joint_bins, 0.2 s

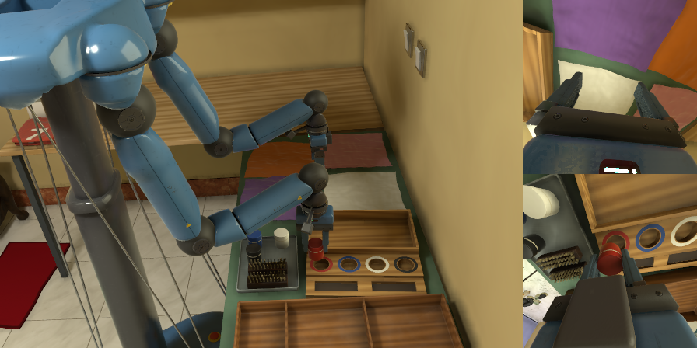R joints -20 7 100 0 -108 -62, 452 -80 870, -1 0 -100, 99 -14 -1, 42. L joints 9 14 97 0 -111 -9, 507 286 900, 0 0 -100, 0 100 0, 94. Torso joints 725. Base. Camera 345 -1132 1798, -2 84 -54, 100 -4 -9

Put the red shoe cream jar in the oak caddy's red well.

131 132 114 128 139 125 101 128 128 129 128 128 128 255 128 128 128 128
